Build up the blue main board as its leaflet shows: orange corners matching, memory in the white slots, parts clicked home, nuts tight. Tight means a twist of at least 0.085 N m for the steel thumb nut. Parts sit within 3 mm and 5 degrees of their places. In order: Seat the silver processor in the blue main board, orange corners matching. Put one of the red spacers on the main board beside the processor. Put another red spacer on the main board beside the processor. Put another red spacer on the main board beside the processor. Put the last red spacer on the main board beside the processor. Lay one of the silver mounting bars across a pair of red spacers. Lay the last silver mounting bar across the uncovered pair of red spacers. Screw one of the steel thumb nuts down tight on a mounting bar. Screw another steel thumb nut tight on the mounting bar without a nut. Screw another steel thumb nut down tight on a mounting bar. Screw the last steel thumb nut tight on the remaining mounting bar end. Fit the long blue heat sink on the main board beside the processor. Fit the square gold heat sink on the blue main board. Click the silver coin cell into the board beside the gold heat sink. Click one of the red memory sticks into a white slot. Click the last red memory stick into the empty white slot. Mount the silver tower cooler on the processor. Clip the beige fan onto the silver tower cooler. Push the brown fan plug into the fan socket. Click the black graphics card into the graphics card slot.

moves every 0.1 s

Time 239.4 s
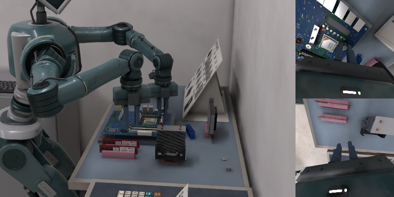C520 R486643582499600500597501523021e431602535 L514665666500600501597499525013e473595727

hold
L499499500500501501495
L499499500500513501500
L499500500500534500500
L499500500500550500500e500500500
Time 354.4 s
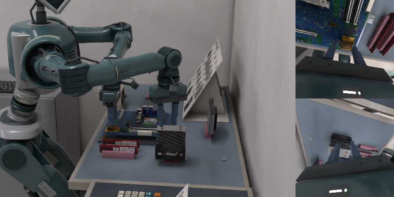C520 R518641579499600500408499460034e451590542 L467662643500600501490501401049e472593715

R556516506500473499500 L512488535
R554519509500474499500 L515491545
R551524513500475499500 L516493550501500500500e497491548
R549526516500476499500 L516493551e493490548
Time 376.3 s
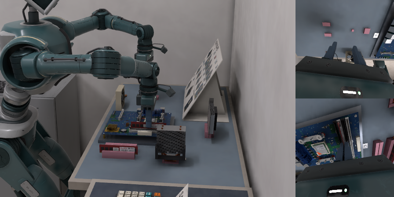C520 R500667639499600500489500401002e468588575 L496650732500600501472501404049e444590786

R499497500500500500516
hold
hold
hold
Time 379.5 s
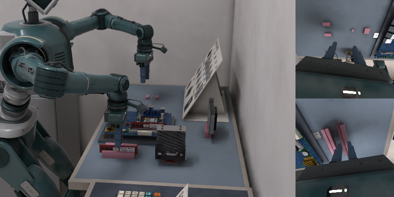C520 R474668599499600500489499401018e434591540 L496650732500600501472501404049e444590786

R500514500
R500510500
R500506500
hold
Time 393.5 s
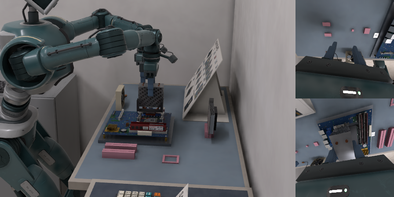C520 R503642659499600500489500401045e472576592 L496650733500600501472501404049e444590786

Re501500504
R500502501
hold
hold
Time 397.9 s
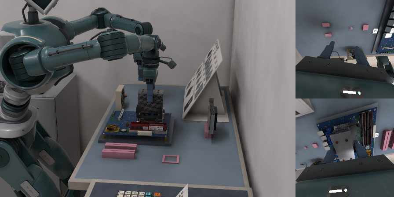C520 R502647660500600500489500401056e472578592 L494646732500600501458500409068e443589786

R499494500 L487500496500536500540
R499486500 L486501496500537500533
R500481500 L485501496500539500500
R500480500500501502500 L485501495501539500500
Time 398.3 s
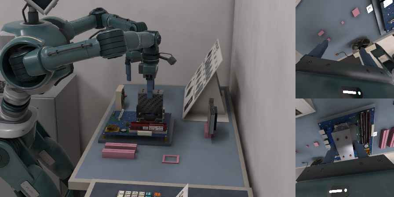C520 R502642660500600500489500401056e472576592 L488646730500600500417500445104e440590788

R502479501503510506500e498492501 L486501495501538500500e497499502
R504480504507520510500 L487501496500538501500e496499503
R507482505511527513500 L486501496500538501500e496501503
R508484506513531515500 L486501495500538500500e496500502
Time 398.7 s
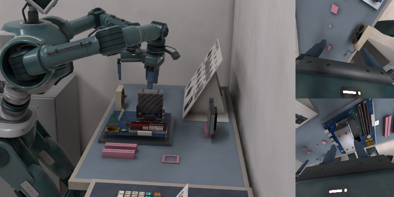C520 R504633662488599511464506407056e471575592 L482647728500600501400500499110e439590789

R509485507516532514500 L487501495500538500500
R511484508518533512500 L486501496500539500500
R512483508519533509500 L486501496500538500500
R513483508520533507500 L486501495500538500500
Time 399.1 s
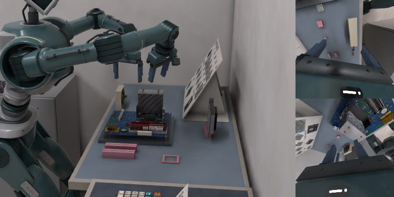C520 R509626665483589542423515438056e470579583 L476647726500600501415500553110e437590790

R514483508520532504500e488504469 L486501495500537501500
R516483507521533502500e486502469 L486501496500538501500
R517483506521532500500e484501470 L486501496500538500500
R516485504519530498500e484497475 L486501495500538500500
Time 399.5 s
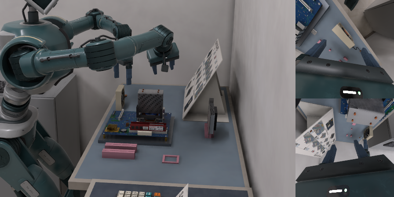C520 R515619668508572569404523487056e465581571 L470648724500600501457499590110e436591791

R512490503514522497500 L487501496500537500500
R508497502509514497500 L487502496500534500500
R504501501505507498500 L490505497500526500500
L494507498500517500500
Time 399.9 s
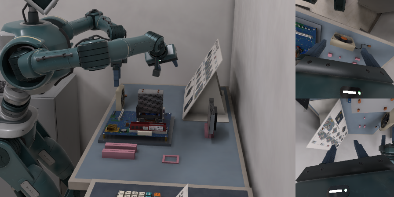C520 R519617669527560575405526514056e461579566 L465649723500600501503499600110e435592791

R500500500
L499502500500502500500
hold
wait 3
R501501500 L501500500
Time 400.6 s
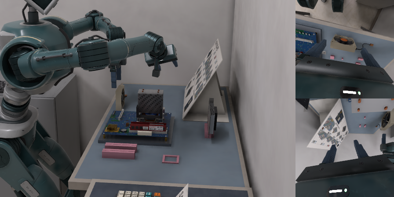C520 R519617669528560575405527514056e461579566 L464650723500600501510499599110e435593791

hold
R500501500
hold
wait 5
L500508500
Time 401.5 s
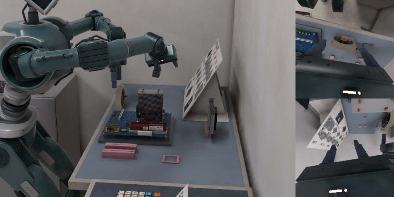C520 R519617669528560575405527514056e461579566 L465650723500600501510499599110e435593791

L499515499e501502500
L499520499e503503498
L500521499
L500517500
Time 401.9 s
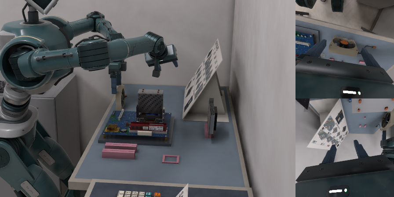C520 R519617669528560575405527514056e461579566 L464658722500600501510499599110e436594791

L500511500
L500506500
hold
hold
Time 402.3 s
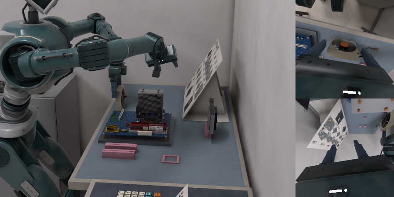C520 R519617669528560575405527514056e461579566 L465661722500600501510499599110e437596791

hold
L499499500500500500460
L499499500500500500460
L500500500500500500460
L501500500500500500460
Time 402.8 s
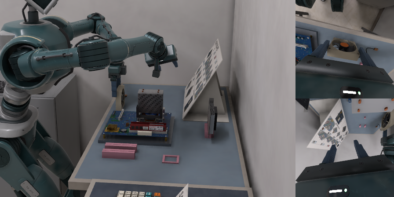C520 R519617669528560575405527514056e461579566 L464661722500600501510499599092e436596791

L500500500500500500460
L500500500500500500490
L500500500500500500490
L500500500500500500490
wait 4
R500500500500500500470 L500493500
L500485500
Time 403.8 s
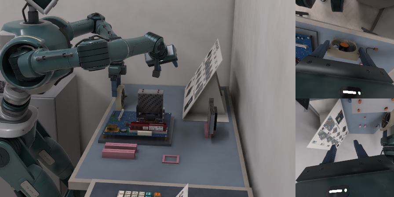C520 R519617669528560575405527514051e461579566 L464660722500600501510499599091e436595791

L500480500
L500480500
L500479500
L501479499500499501500
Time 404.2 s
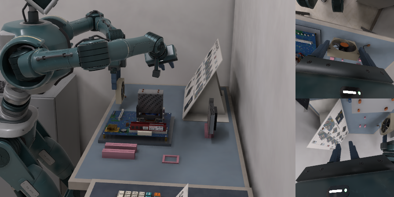C520 R519617669528560575405527514026e461579566 L464651722500600501510499599091e435593791

L504479497500491501500
L506480496500480500500
L509482494500470500500e508487493
L511485492500464500500
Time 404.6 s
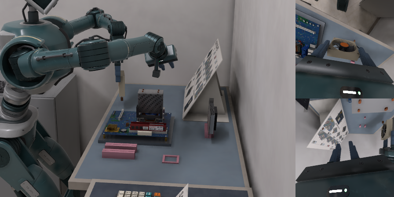C520 R519617669528560575405527514026e461579566 L467643721499600501484499599091e438589790

L512487490500462500500
L512487491500462500500
L513486491500461500500
L512487491500461500500
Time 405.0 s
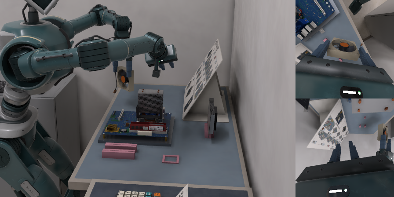C520 R519617669528560575405527514026e461579566 L472637717499600501434499575091e443585786

L512487491500460500500e510488489
L512487491500461500500e508485490
L512487491500461500500
L512487491500461500500
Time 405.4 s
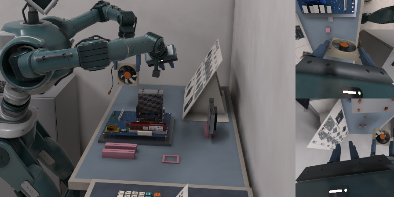C520 R519617669528560575405527514026e461579566 L477632713499600501403499525091e447580781

L512487492500461500500
L512487492500461500500
L512487491500461500500e507487488
L512486490500461500500e506485487
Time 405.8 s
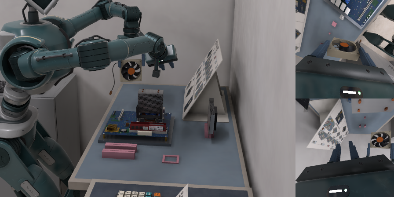C520 R519617669528560575405527514026e461579566 L482626709499600501405499468091e450575777

L512487491501461500500e506486487
L512487492500461500500e506488487
L512487492500461500500e505488488
L512487491500461500500e505488487
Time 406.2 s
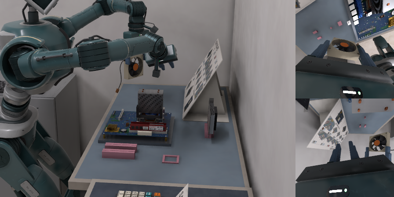C520 R519617669528560575405527514026e461579566 L488620706499600501438500421091e453570771

L512486491500461500500e504487487
L512486491500460500500e504487486
L512487491500461500500e503488487
L512487491500462500500e503488486
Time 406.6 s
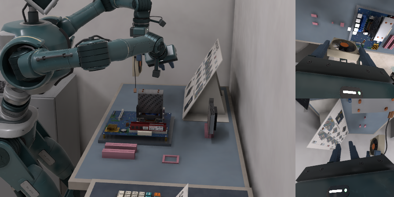C520 R519617669528560575405527514026e461579566 L493615702499600501492501400091e454564766

L512487491500461500500e502487486
L512487491500461500500e502487485
L512487491500461499500e502488485
L512487491500461499500e501488484
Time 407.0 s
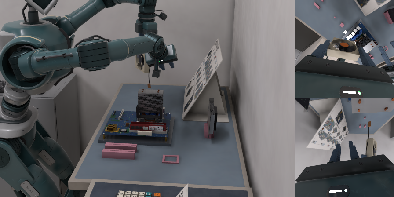C520 R519617669528560575405527514026e461579566 L498609698499600500548501412091e455559759

L512487492500461500500e501488484
L512487491500461500500e501489483
L512487491500461500500e501489483
R501501501 L511489492500465500500e501491485
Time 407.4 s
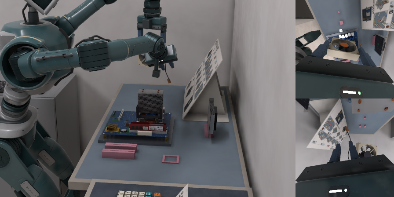C520 R519617669528560575405527514026e461579566 L503604694499600501588501453091e456554752

R502504506 L508495494500474500500e501494489
R504509511 L505501496500483500500e500497494
R506511514 L502502499499492500500
R506511515 L501500500
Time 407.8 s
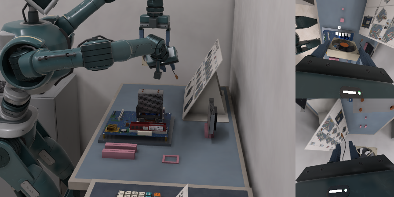C520 R521620673527560575405527514026e464580569 L506603692499600500598501479091e456553749

R505511513
R504510511
R503505506 L500500500
R501502502
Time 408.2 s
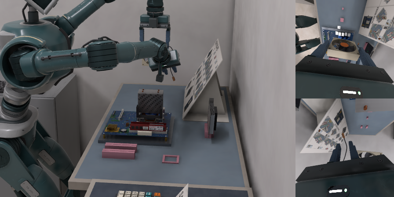C520 R523624677528560575405527514026e466581574 L506603693499600500598501479091e456553749

hold
hold
hold
hold
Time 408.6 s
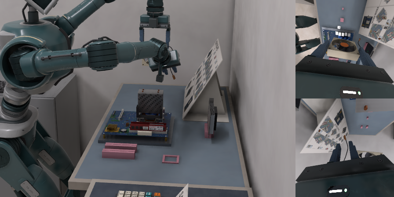C520 R523624677528560575405527514026e466581574 L506603693499600500598501479091e456553749

hold
hold
hold
hold
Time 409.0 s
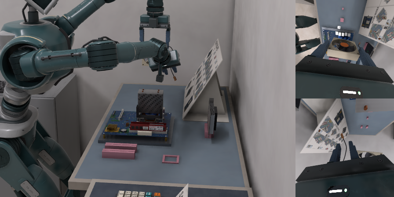C520 R522624677528560575405527514026e466581574 L506603693499600500598501479091e456553749

hold
hold
hold
hold
